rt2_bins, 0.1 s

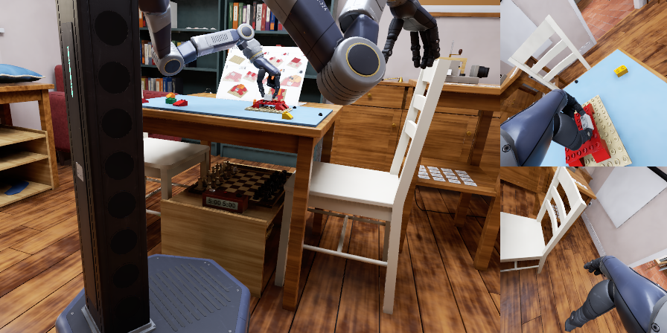R 464 -343 929, 0 0 -100, 97 -26 0, 96, tips 15 -12 123, 21 106 124, 4 106 125, -13 107 122, -28 104 102. L 554 204 792, 1 1 -100, -57 82 0, 13, tips 13 -28 124, 15 -68 125, 6 -45 63, -10 -43 56, -22 -42 50. Base. Camera -354 -759 912, 63 72 -30, 76 -64 5

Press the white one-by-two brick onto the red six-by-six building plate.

0 128 128 128 128 128 128 0 128 128 128 128 128 128 128 128 128 128 128 128 128 128 128 127 128 126 126 128 129 255 128 128 128 128 128 128 128 128 128 128 128 128 128 128 128 128 128 128
